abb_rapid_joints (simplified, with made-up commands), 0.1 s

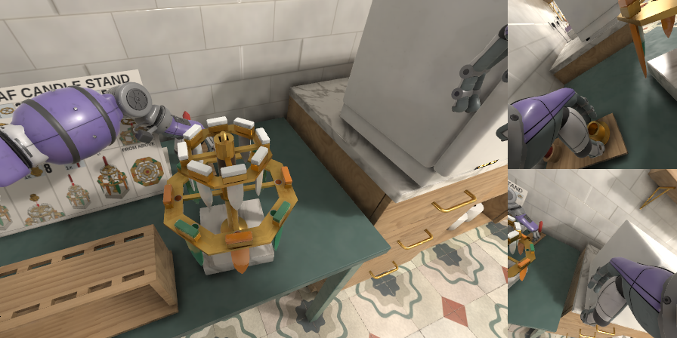R joints 101 52 -23 124 76 -112 38, 459 -221 1074, 0 0 -100, 97 25 0, 41, tips 15 19 124, 23 75 125, 7 75 126, -10 40 66. L joints 99 48 -71 72 96 -54 -38, 627 231 790, 0 0 -100, -62 79 -1, 45, tips 15 -17 125, 24 -77 125, 7 -77 126, -10 -40 66. Torso joints 334. Base. Camera 192 12 1216, 70 10 -71, 14 -99 0
T_ROB_R: MoveAbsJ [101.2,52.0,-23.3,123.8,75.9,-112.1,38.2], v10, fine, tool0;
T_ROB_R: g_MoveTo 41.1;
T_ROB_R: Set_thumb [14.8,18.5,124.2];
T_ROB_R: Set_index [23.4,74.7,125.4];
T_ROB_R: Set_middle [6.6,74.5,125.6];
T_ROB_R: Set_ring [-10.0,40.2,66.1];
T_ROB_L: MoveAbsJ [98.9,47.6,-71.1,71.6,96.4,-54.3,-37.6], v10, fine, tool0;
T_ROB_L: g_MoveTo 45.3;
T_ROB_L: Set_thumb [14.8,-16.7,124.5];
T_ROB_L: Set_index [23.6,-77.1,125.4];
T_ROB_L: Set_middle [6.7,-77.0,125.6];
T_ROB_L: Set_ring [-9.9,-40.4,65.8];
Set_torso [334.1];
Set_base [0.0,0.0,0.0];

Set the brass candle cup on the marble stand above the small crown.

T_ROB_R: Set_thumb [14.8,18.0,124.2];
T_ROB_R: Set_index [23.3,74.9,125.3];
T_ROB_R: Set_middle [6.5,74.3,125.6];
T_ROB_R: Set_ring [-10.0,40.2,66.2];
T_ROB_L: MoveAbsJ [98.6,47.5,-71.1,71.5,96.3,-54.0,-37.8], v20, fine, tool0;
T_ROB_L: g_MoveTo 45.5;
T_ROB_L: Set_thumb [14.9,-16.5,124.5];
T_ROB_L: Set_index [23.6,-77.0,125.7];
T_ROB_L: Set_ring [-10.0,-41.1,65.2];
Set_base [-0.1,-0.3,0.0];
